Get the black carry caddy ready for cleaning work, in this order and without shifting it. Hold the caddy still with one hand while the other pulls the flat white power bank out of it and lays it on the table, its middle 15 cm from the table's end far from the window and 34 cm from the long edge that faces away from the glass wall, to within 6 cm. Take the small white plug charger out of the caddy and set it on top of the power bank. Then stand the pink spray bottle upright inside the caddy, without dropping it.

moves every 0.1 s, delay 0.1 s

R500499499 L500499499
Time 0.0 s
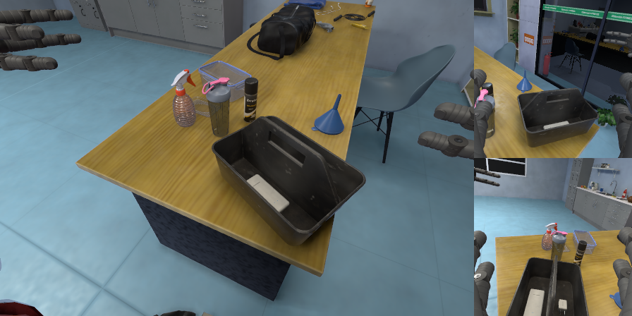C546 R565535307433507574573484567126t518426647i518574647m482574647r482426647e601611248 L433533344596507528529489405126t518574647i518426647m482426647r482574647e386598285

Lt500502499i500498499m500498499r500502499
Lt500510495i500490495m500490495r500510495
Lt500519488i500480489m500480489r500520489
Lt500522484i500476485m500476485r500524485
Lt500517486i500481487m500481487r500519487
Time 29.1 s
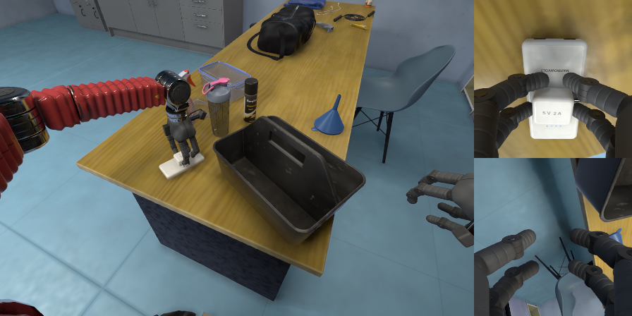C546 R598601314499585553435459564032t518476647i518524647m482524647r482477647e640577217 L459637384498600498561500421013t518517643i518488642m482473646r482527646e405560327

Lt500519503i500477504m500492500r500508500
L500499500t500519502i500476503m500488500r500512500
Lt500513501m500487500r500513500
Lm500493500r500508500
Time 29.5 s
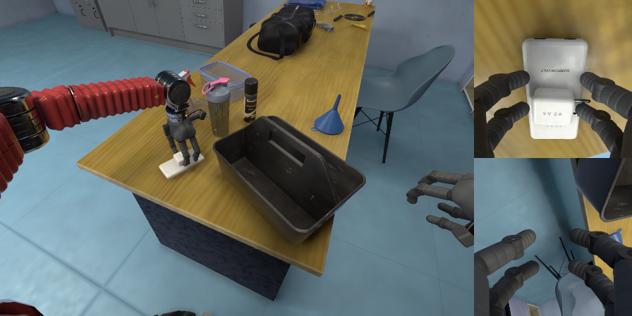C546 R598601314499585553435459564032t518476647i518524647m482524647r482477647e640577217 L459637384498600498561500421058t518538646i518464646m482463646r482537646e405560327

Lr500503500
hold
L500494499r500499500
L500487499
L499477501501500500500
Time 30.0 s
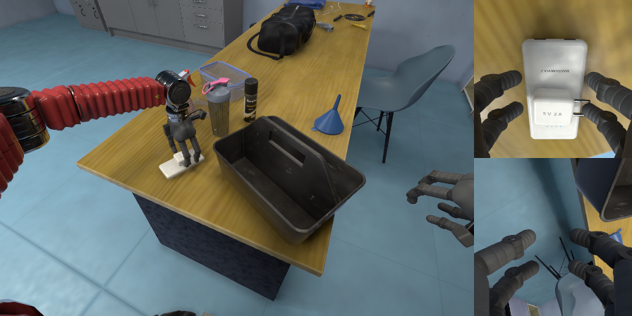C546 R598601314499585553435459564032t518476647i518524647m482524647r482477647e640577217 L459636384498600498561500421062t518539647i518461646m482460646r482540646e405559327

L498467503502500499500
L495460509503499496500
L491456515505498494500
L488456521507498492500
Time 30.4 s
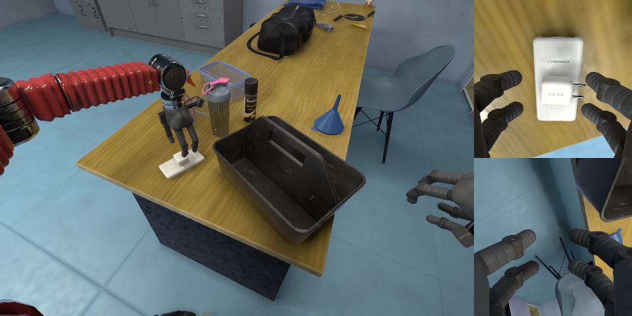C546 R598601314499585553435459564032t518476647i518524647m482524647r482477647e640577217 L457622387501600501562500422062t518540647i518461646m482460646r482539646e400553326

L486457525508498491500
L485458529509498490500
L484459531509497490500
L483461532509497490500
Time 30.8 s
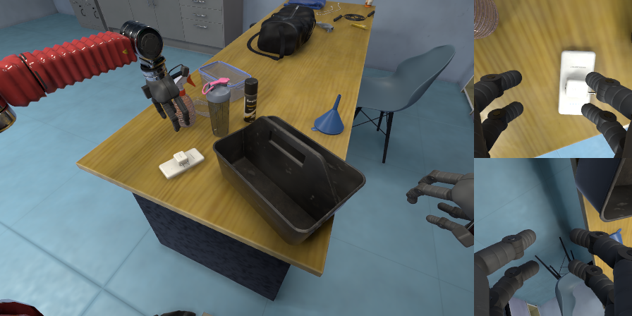C546 R598601314499585553435459564032t518476647i518524647m482524647r482477647e640577217 L452604398514598513564501424062t518540647i518461646m482460646r482539646e396548323

L482463534509497490500
L482464535509497490500
L482464535509497490500
L485468534509498491500
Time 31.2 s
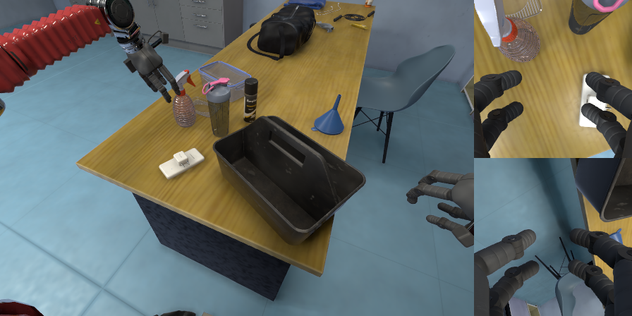C546 R598601314499585553435459564032t518476647i518524647m482524647r482477647e640577217 L445589413528592526568501427062t518540647i518461646m482460646r482539646e396545324

L488475532508498492500
L493485531508498492500
L500500528507498493500
L504510524506498494500
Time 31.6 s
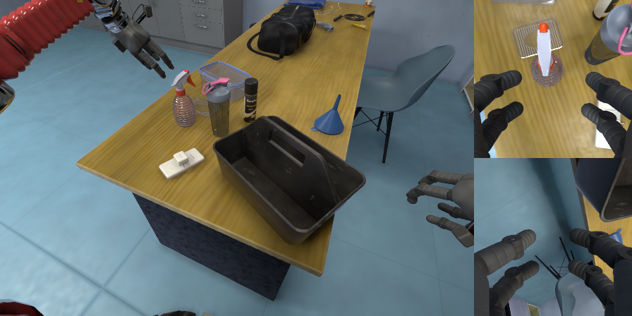C546 R598601314499585553435459564032t518476647i518524647m482524647r482477647e640577217 L441580428538585537570500429062t518540647i518461646m482460646r482539646e402545327

L507514516504498496500
L506511509
L503505503
L501500500501500500500
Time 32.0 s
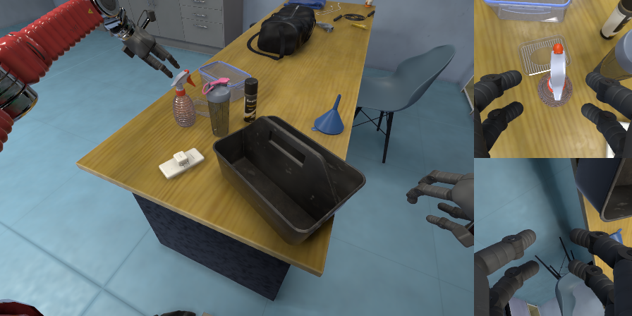C546 R598601314499585553435459564032t518476647i518524647m482524647r482477647e640577217 L444586434541581541571500430062t518540647i518461646m482460646r482539646e406547329

hold
L499498499
hold
L500499499t500498500i500502500m500502500r500498500
L503502500t500495500i500505500m500505500r500495500
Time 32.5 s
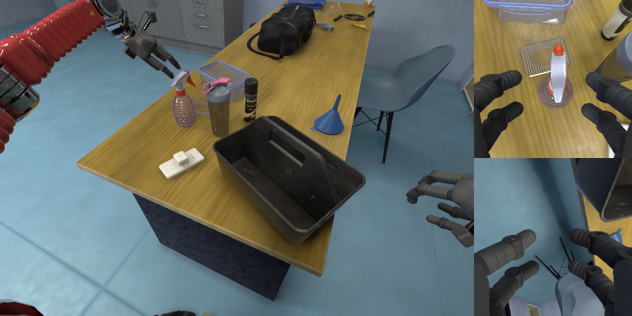C546 R598601314499585553435459564032t518476647i518524647m482524647r482477647e640577217 L444586434541581542571500430062t518539647i518461646m482460646r482539646e405547329

L507507501t500492500i500508500m500508500r500492500
L511513504500499500500t500490500i500510500m500510500r500490500
L512517506t500495500i500505500m500505500r500495500
L511517507t500495500i500504500m500504500r500495500
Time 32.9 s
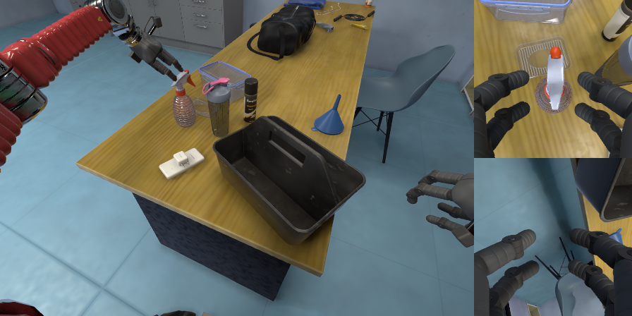C546 R598601314499585553435459564032t518476647i518524647m482524647r482477647e640577217 L448591436541581542572500431043t518529647i518470646m482470646r482530646e409550330

L509515507i500503500m500503500
L507512506t500494499i500508499m500508499r500492499
L504508504t500499500i500501500m500502500r500499500
L502503501t500501500
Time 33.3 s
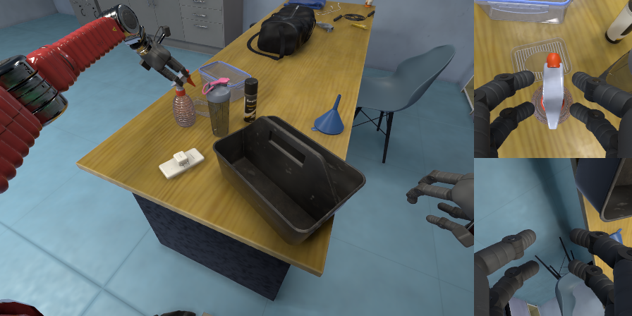C546 R598601314499585553435459564032t518476647i518524647m482524647r482477647e640577217 L451597439541581542572500430033t518525646i518475646m482475646r482525646e414551332

hold
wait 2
Lt500499500i500501500m500501500r500499500
Lt500496500i500504500m500504500r500496500
Lt500496500
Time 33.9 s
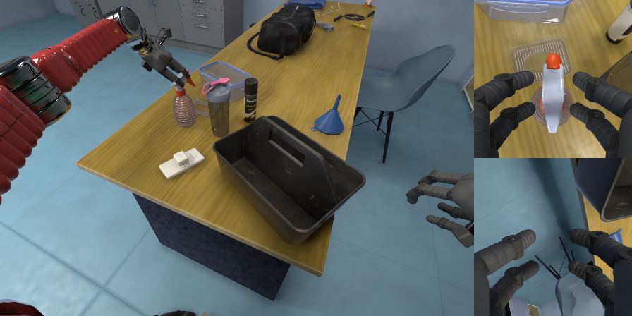C546 R598601314499585553435459564032t518476647i518524647m482524647r482477647e640577217 L451598439541581542572500431035t518525646i518474646m482474646r482526646e415552332

Lt500496500i500504500m500504500r500496500
Lt500496500i500504500m500504500r500496500
Lt500496500i500504500m500504500r500496500
Lt500496500i500504500m500504500r500496500
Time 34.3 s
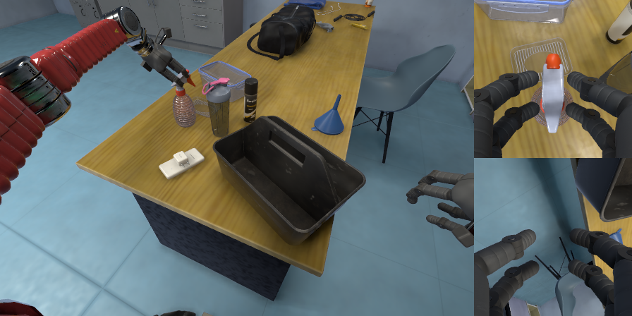C546 R598601314499585553435459564032t518476647i518524647m482524647r482477647e640577217 L451598439541581542572500431024t518520646i518479646m482479646r482521646e415552332

Lt500496500i500504500m500504500r500496500
Lt500496500i500504500m500504500r500496500
Lt500496500i500504500m500504500r500496500
Lt500501500i500499500m500501500r500496500
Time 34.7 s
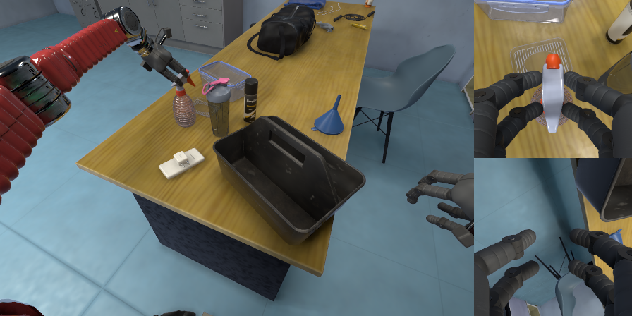C546 R598601314499585553435459564032t518476647i518524647m482524647r482477647e640577217 L451598439541581542572500431018t518516647i518482647m482483646r482517646e415552333

Lt500494497i500508497m500507497r500493497
Lt500484493i500523490m500522490r500479490
Lt500475487i500535481m500534481r500467481
L500497499t500475487i500536480m500536480r500465480
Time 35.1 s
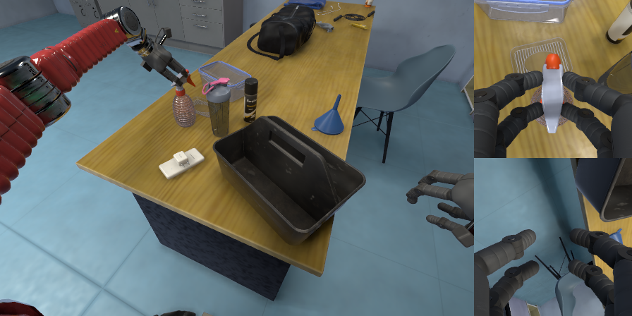C546 R598601314499585553435459564032t518476647i518524647m482524647r482477647e640577217 L451598439541581542572500431015t518515646i518484646m482485645r482515646e415552332

L500493499t500475487m500534480r500466480
L500488500i500535480
L500481499
L500476499
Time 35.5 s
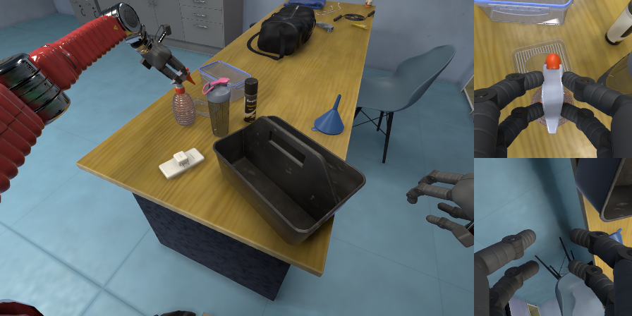C546 R598601314499585553435459564032t518476647i518524647m482524647r482477647e640577217 L451594439541581542572500431014t519514646i518484646m482485645r482515645e415550333

L499477499
L499485499
L500491499
hold
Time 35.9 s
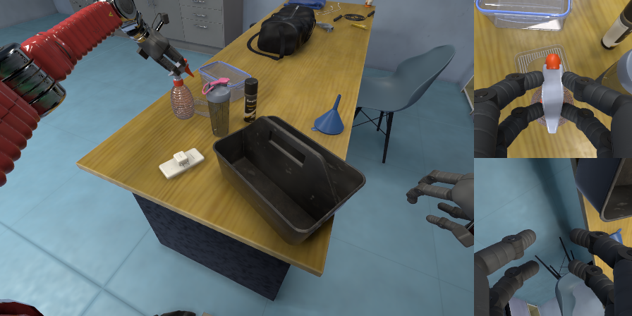C546 R598601314499585553435459564032t518476647i518524647m482524647r482477647e640577217 L451588439541581542572500431014t519514646i518484646m482485645r482515645e415547333

hold
hold
hold
L500493489500497500500
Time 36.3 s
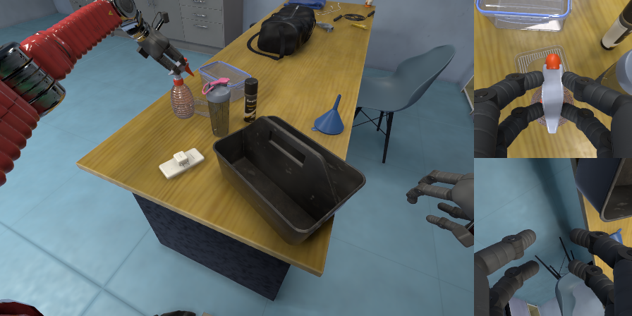C546 R598601314499585553435459564032t518476647i518524647m482524647r482477647e640577217 L451587439541581542572500431014t519514646i518484646m482485645r482515645e415547333

L500487477500495500500
L499482466500494500500e455496479
L500480462500494499500
L502478458500492499500
